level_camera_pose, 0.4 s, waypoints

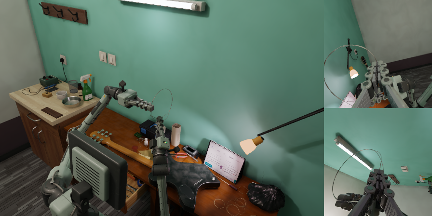R 7 613 902, -4 -40 92, -48 81 34, 0. L -38 520 863, 80 0 -60, -60 3 -80, 0. Camera 1788, 2 52 86, 100 -3 0
R502653475496460592452581534000 L490630466580500440440503420000

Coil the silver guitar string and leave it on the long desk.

R502654475501448586453575546000
